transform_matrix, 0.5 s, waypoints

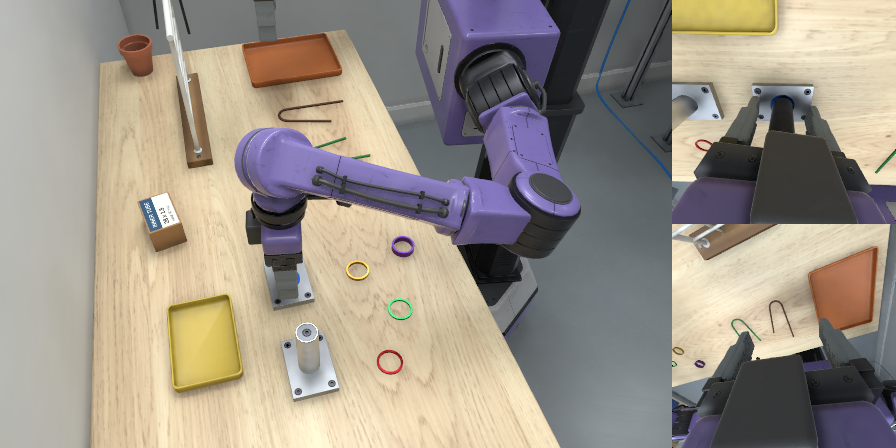R 453 84 191, 0 0 -100, 0 -100 0, 94. L 440 504 32, 0 0 -100, 0 -100 0, 66. Base. Camera 410 998 691, -5 -66 -75, -100 8 0
right matrix: 1.000 0.001 0.000 0.453 0.001 -1.000 0.001 0.084 0.000 -0.001 -1.000 0.191; gripper: 0.094
left matrix: 1.000 0.000 -0.001 0.440 0.000 -1.000 -0.001 0.504 -0.001 0.001 -1.000 0.032; gripper: 0.066
base: 0.000 0.000 0.000

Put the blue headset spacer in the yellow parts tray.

right matrix: 1.000 0.001 0.000 0.452 0.001 -1.000 0.001 0.084 0.000 -0.001 -1.000 0.191
left matrix: 1.000 0.000 0.000 0.441 0.000 -1.000 0.000 0.503 0.000 0.000 -1.000 0.027; gripper: 0.045
